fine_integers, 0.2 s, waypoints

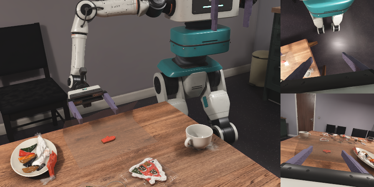R 383 -593 809, 97 16 -17, 17 -99 0, 125. L 369 -56 1074, 0 0 -100, 0 100 0, 128. Camera 1328 -725 1298, -87 27 -40, 31 95 -4
38322,-59263,80897,-23137,-1943,-19523,12480,36859,-5588,107399,-7,31413,-2,12800

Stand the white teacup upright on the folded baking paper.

39922,-59063,80897,-23593,-1995,-19021,12480,36857,-5578,107400,-6,31414,-6,12800
